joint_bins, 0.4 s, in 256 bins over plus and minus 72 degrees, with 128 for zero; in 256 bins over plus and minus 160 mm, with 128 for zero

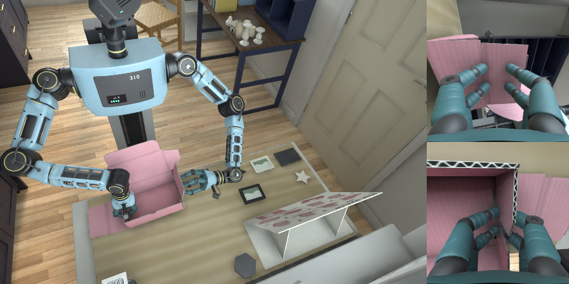R joints 57 35 -84 103 -121 86 -21, 407 -112 29, 1 -6 -100, -1 -100 6, 0, tips 18 -2 129, 19 9 131, -19 8 130, -19 -4 129. L joints 26 47 -56 74 -15 76 -122, 422 122 138, -1 -98 18, 0 18 98, 28, tips 19 20 131, 19 -25 131, -19 -21 131, -19 19 131. Torso joints 678. Base. Camera 934 -27 1051, -57 29 -77, 36 93 8

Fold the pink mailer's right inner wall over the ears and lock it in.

128 128 128 128 128 128 128 0 128 128 128 128 128 128 128 128 128 128 128 128 131 131 125 130 119 121 131 0 128 116 124 128 148 121 128 146 121 128 111 121 128 128 128 128
